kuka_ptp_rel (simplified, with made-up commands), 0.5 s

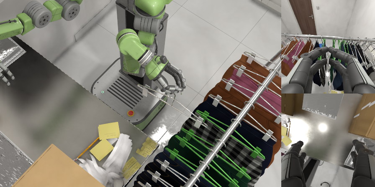R joints 5 50 57 12 68 -148 132, 671 -214 354, 9 12 -99, 30 -95 -9, 126, tips 18 -74 147, 18 74 147, -18 74 147, -18 -74 147. L joints 22 16 92 62 54 145 -138, 330 531 636, -6 91 -42, 100 7 0, 0, tips 18 7 146, 18 -6 146, -18 -7 145, -18 6 145. Torso joints 685. Camera 944 830 1905, -36 -28 -89, -63 78 1

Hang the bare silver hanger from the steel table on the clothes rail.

R: PTP_REL {A1 0.02, A2 0.05, A3 -0.09, A4 0.02, A5 -0.01, A6 0.03, A7 -0.04}
L: PTP_REL {A1 15.88, A2 3.09, A3 -6.93, A4 2.32, A5 20.30, A6 -1.83, A7 1.03}
